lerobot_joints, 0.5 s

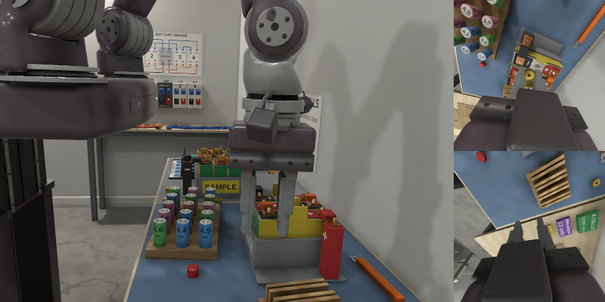R joints 16 14 45 109 0 13 -100, 336 -269 179, 0 0 -100, 100 -10 0, 32. L joints -26 28 35 93 0 25 129, 400 25 178, 0 0 -100, 97 23 0, 20. Torso joints 827. Base. Camera 263 -639 349, 6 98 -21, 100 -5 3
{"right_j1.pos": 16.1, "right_j2.pos": 13.6, "right_j3.pos": 44.5, "right_j4.pos": 108.7, "right_j5.pos": -0.4, "right_j6.pos": 13.2, "right_j7.pos": -100.0, "right_grip.pos": 34, "left_j1.pos": -25.8, "left_j2.pos": 27.7, "left_j3.pos": 34.8, "left_j4.pos": 92.8, "left_j5.pos": -0.1, "left_j6.pos": 24.5, "left_j7.pos": 129.2, "left_grip.pos": 22, "t1.pos": 826.8, "forward.pos": 0.0, "left.pos": 0.0, "turn_left.pos": 0.0}

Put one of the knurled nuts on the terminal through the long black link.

{"right_j1.pos": 16.0, "right_j2.pos": 13.6, "right_j3.pos": 44.5, "right_j4.pos": 108.7, "right_j5.pos": -0.3, "right_j6.pos": 13.2, "right_j7.pos": -100.0, "right_grip.pos": 34, "left_j1.pos": -28.2, "left_j2.pos": 26.6, "left_j3.pos": 37.0, "left_j4.pos": 95.4, "left_j5.pos": -0.4, "left_j6.pos": 21.0, "left_j7.pos": 159.1, "left_grip.pos": 0, "t1.pos": 826.9, "forward.pos": 0.1, "left.pos": 0.0, "turn_left.pos": 0.0}
